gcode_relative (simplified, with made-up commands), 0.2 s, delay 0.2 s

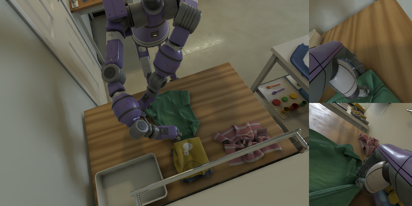R 668 -77 31, 6 27 -96, 21 94 27, 0, tips 17 49 121, 22 59 126, 4 54 124, -13 50 122. L 467 -184 22, 0 0 -100, -37 93 0, 28, tips 15 -26 124, 21 -68 126, 4 -68 125, -12 -69 121. Base. Camera 943 -155 872, -50 3 -86, 25 96 -11

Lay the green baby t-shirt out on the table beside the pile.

T2 G91 G1 X0.0 Y0.0 Z-3.2 A0.0 B0.0 C0.0 S27.7
